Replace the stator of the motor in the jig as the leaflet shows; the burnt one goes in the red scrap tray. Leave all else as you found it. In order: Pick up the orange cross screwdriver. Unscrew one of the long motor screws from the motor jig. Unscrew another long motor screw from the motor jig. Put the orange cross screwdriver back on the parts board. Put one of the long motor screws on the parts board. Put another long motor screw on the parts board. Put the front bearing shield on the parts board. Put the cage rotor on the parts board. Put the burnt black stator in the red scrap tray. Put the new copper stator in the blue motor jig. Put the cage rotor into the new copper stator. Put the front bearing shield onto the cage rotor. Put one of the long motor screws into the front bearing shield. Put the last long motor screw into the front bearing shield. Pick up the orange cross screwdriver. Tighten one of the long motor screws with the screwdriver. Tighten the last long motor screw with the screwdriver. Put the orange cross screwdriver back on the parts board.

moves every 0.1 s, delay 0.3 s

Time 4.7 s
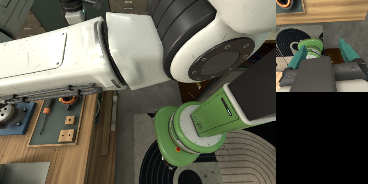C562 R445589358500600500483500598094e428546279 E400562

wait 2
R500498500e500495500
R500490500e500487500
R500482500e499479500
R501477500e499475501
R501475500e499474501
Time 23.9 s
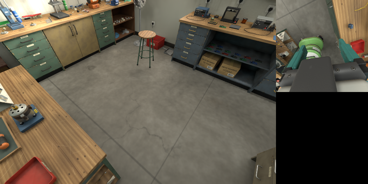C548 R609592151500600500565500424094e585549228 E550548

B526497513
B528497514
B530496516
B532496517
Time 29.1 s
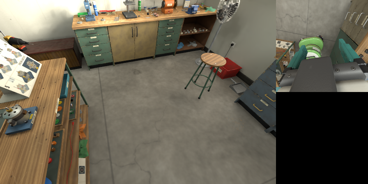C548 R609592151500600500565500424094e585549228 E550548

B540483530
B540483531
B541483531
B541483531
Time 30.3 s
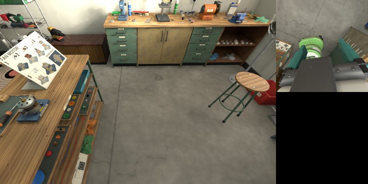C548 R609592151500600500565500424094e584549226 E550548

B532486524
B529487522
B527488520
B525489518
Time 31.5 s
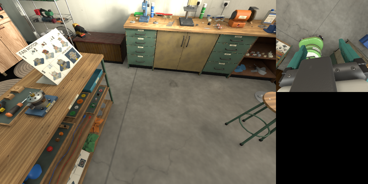C548 R609592151500600500565500424094e584548228 E550548

hold
hold
hold
B501500501
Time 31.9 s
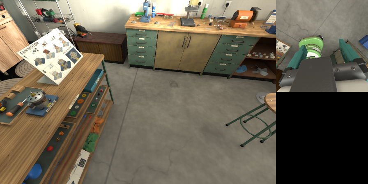C548 R609592151500600500565500424094e585549228 E550548

B503500503
B506500506
B509499509
B513499512
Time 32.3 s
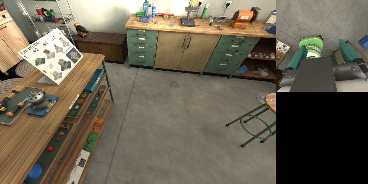C548 R609592151500600500565500424094e585549228 E550548

B516499515
B519499518
B522499520
B525498523
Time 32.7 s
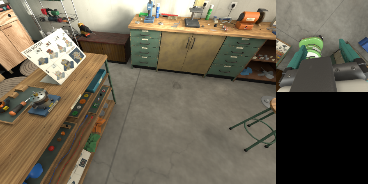C548 R609592151500600500565500424094e584549227 E550548

B527498526
B529499528
B532499529
B534498531
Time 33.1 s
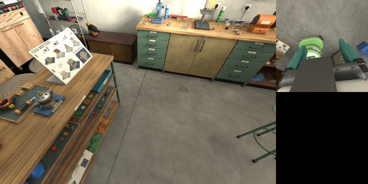C548 R609592151500600500565500424094e584548226 E550548

B535498533
B537498535
B539498536
B540498537
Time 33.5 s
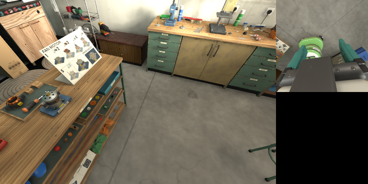C548 R609592151500600500565500424094e584549225 E550548

B540499538
B540499538
B541498538
B541498538
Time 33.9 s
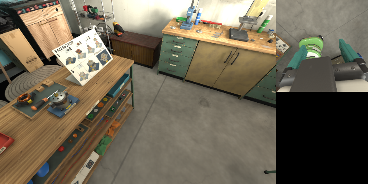C548 R609592151500600500565500424094e584549228 E550548

B540498538
B540498538
B539498537
B538498535
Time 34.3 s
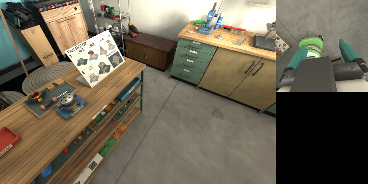C548 R609592151500600500565500424094e585549228 E550548

B536499534
B535499533
B533498531
B531498529
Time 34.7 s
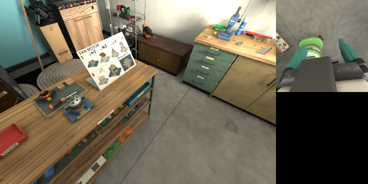C548 R609592151500600500565500424094e584549225 E550548

B529498527
B526499525
B524499522
B521499519
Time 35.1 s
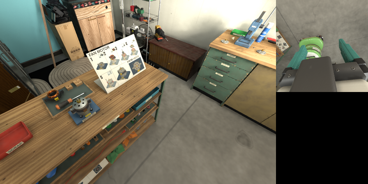C548 R609592151500600500565500424094e585548228 E550548

B518499517
B515499514
B512499511
B509499508
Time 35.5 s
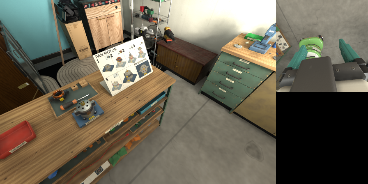C548 R609592151500600500565500424094e584549228 E550548

B505500505
B502500503
B502499504
B504496508
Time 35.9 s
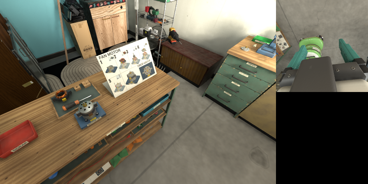C548 R609592151500600500565500424094e584548228 E550548

B507494513
B510492519
B513490525
B517488531
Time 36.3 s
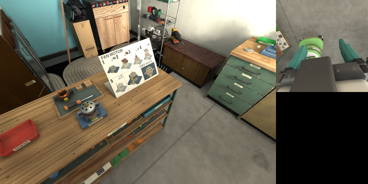C548 R609592151500600500565500424094e585548227 E550548

B520486536
B522484541
B525482546
B528480551
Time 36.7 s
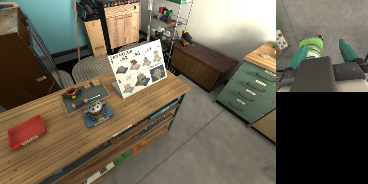C548 R609592151500600500565500424094e585549226 E550548

B530478555
B532477559
B535476563
B537475567
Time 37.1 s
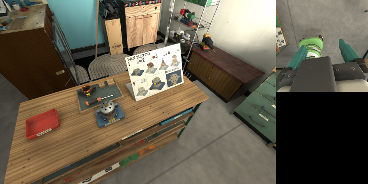C548 R609592151500600500565500424094e585549228 E550548

B538474569
B539473571
B541473574
B542472576
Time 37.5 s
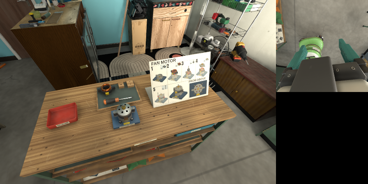C548 R609592151500600500565500424094e585549228 E550548

B542471576
B543471577
B543471577
B543472577
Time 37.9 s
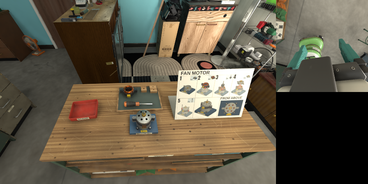C548 R609592151500600500565500424094e585548224 E550548

B542472576
B541472575
B541472573
B540473571
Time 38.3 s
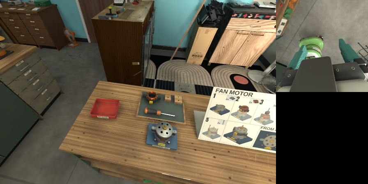C548 R609592151500600500565500424094e585548228 E550548

B538474569
B536475566
B534476563
B533477559
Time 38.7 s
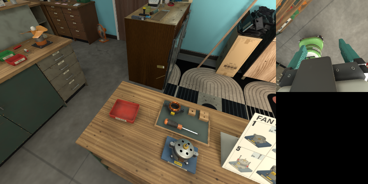C548 R609592151500600500565500424094e584548228 E550548

B530479555
B528481551
B525482547
B522484542
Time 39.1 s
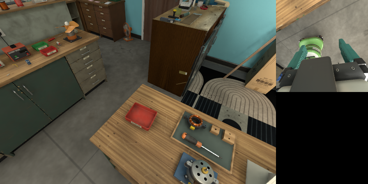C548 R609592151500600500565500424094e584548228 E550548

B520486536
B517488530
B514490525
B510492520
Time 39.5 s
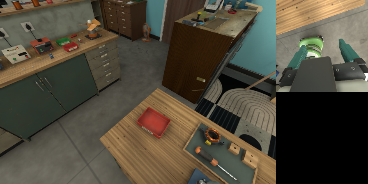C548 R609592151500600500565500424094e585549226 E550548

B507494514
B504497508
hold
hold
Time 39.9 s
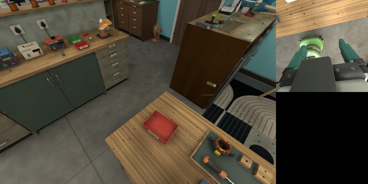C548 R609592151500600500565500424094e585548227 E550548

hold
hold
hold
R500501500
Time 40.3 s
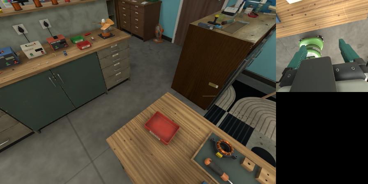C548 R609592151500600500565500424094e584549228 E550548

R500506500e500507500
R500514500e500515500
R500522500e500522500
R500527500e499525500
R500525500e499524500
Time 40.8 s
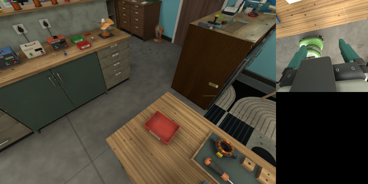C548 R609593151500600500565500424094e584549228 E550548

R500521500e500521500
R499521499e500521500
R499520499e500520500
R500515500e501517500
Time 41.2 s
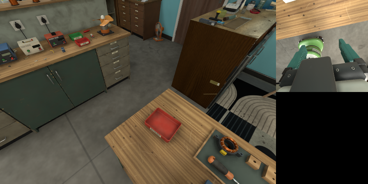C548 R610594151500600500565500424094e584550228 E550548

R500508500e501511500
hold
hold
hold
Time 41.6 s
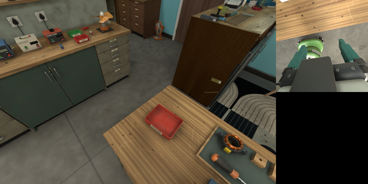C548 R609593151500600500565500424094e584548228 E550548

hold
hold
E495500
E477503
E447507
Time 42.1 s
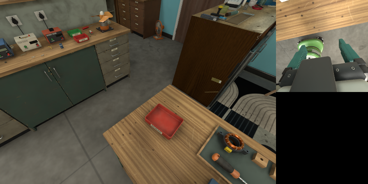C548 R609593151500600500565500424094e584549228 E550548

E413511
E384515
E365517
E358518
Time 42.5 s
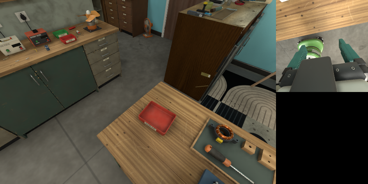C549 R622592172500600500578500437094e583548244 E539549

E365517
E384514
E414511
E450506
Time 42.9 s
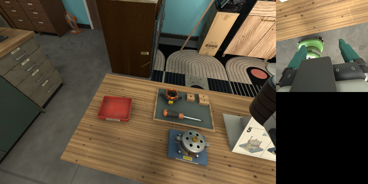C553 R634591251500600500600500491094e562547289 E506554

hold
hold
hold
hold
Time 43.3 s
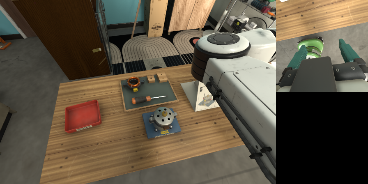C555 R622590290500600500598500520094e543546305 E489556

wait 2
R485499505500505500460e483487500
R469498510500511500460e465483497
R454498514500515500460e451488491
R448498516500518500500e443496485
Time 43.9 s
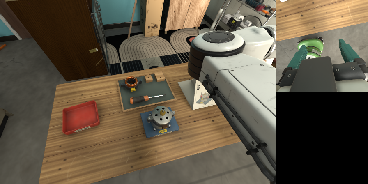C555 R622590291500600500598500520094e540545305 E488556

R444498518500520500460e442496480
R444498518500520500467e444496476
R445499517500519501500e446497473
R444501517500519501500e450498470
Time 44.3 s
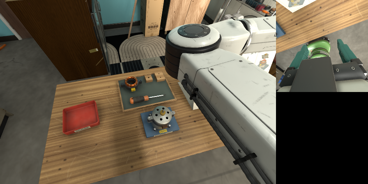C555 R602589297500600500600500497076e517541300 E488556

R444503518500520501500e454497468
R445506518500520500500e456499465
R445508518500520500500
R445511517500519501500
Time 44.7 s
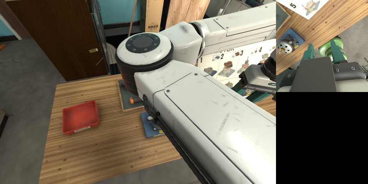C555 R579589304500600500595500469048e496540287 E488556

R446514517500519501500
R448517517500519500500
R448520517500519500500e479503470
R449523516500518500500e483503473
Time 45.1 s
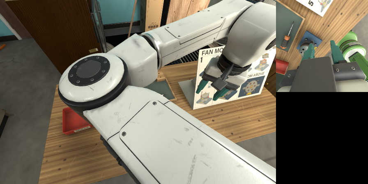C555 R558592311500600500585500447048e484541275 E488556

R450524516500518501500e486505476
R451526516501518501500e490513478
R451527516501517500500
R451527515500517500500
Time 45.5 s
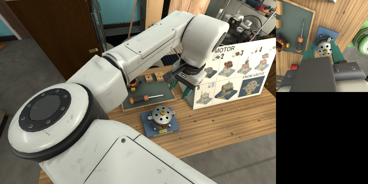C555 R534602318501600499565499424048e474543260 E488556

R451527516500518500500
R452527515501517501500
R459523513501515500500
R468518510501512500500
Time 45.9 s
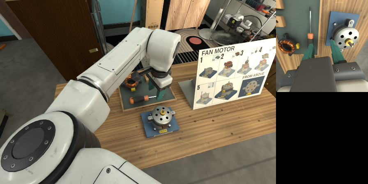C555 R513614325500600499544499410048e471549254 E488556

R479511507501508501500
R488506504500504501500
R495502502
hold
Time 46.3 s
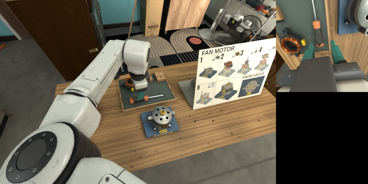C555 R497623330501600500525500403048e471552252 E488556

hold
hold
R501510500e501503501
R501521500e503508501
R502528501500499500500e505513502
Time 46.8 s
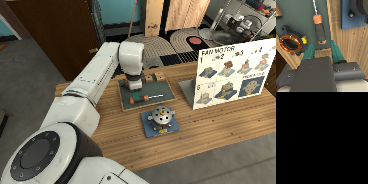C555 R495624331500600499523500403048e472552253 E488556

R501528501501499500500
R501527501501499500500
R501523501
R501516501
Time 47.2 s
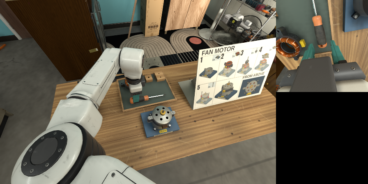C555 R495632331500600500524500403048e474556254 E488556

R500510500
R500504500
R501502500500499500500
R500500500
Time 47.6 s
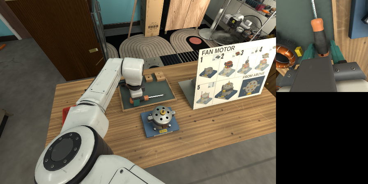C555 R496641331500600500524500403048e475560254 E488556

R500499500500500500460
R500499500500500500460
R500500500500500500460
R500500499
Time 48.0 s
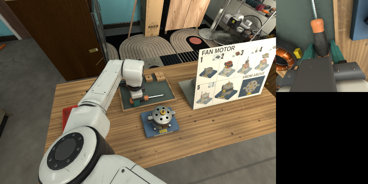C555 R496642331500600500525500403048e476561254 E488556

hold
R500499500500500500460
R500499500500500500466
hold
hold
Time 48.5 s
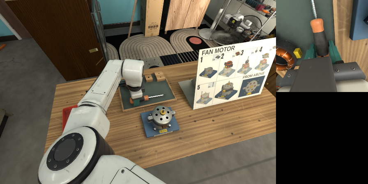C555 R496642331500600500525500403034e476561254 E488556

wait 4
Re502508497
Re504514495
R500495500e505516495
R500481500e501507495
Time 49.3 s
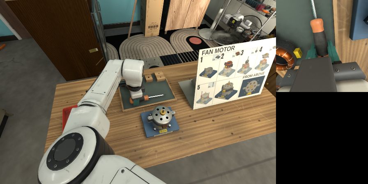C555 R496642331500600500525500403032e476561254 E488556

R500466500e495492497
R500452500e490479499
R501447501501502500500e489474501
R503451505503508501500
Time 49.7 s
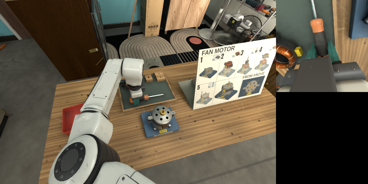C555 R496637331500600500525500403032e476564251 E488556

R505460509506513502500
R507470512509518503500
R508478515511522504500
R510483519513527507500
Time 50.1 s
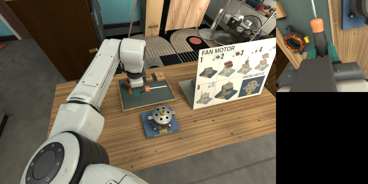C555 R496619332499600503521503402032e473556252 E488556

R511486522514531510500e497490499
R512489523515532512500e497490499
R512491522515532514500
R512493522514531516500
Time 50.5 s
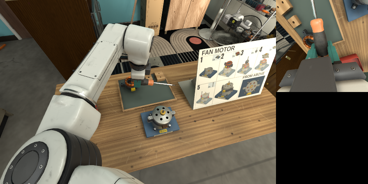C555 R500608340495598521483520404032e471551251 E488556

R511493522514530518500
R512494522513529520500
R512493522513528521500
R512493521512527523500
